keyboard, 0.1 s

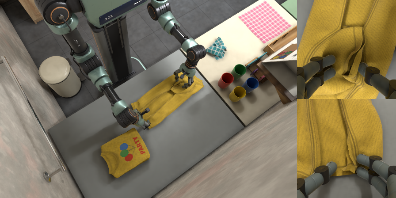R -16 1170 295, 31 93 21, 56 0 -83, 31, tips 0 -24 145, 12 24 146, -12 24 146. L 196 1160 506, -19 95 -24, -79 0 62, 34, tips 0 26 145, 12 -25 146, -12 -25 146. Base. Camera 1197, 1 94 33, 100 -1 0

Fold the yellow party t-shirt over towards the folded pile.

R> a1 r1 w2 x6 thumb 0 5 -2 index 0 -4 -1 middle 0 -4 -1 L> a1 r1 w2
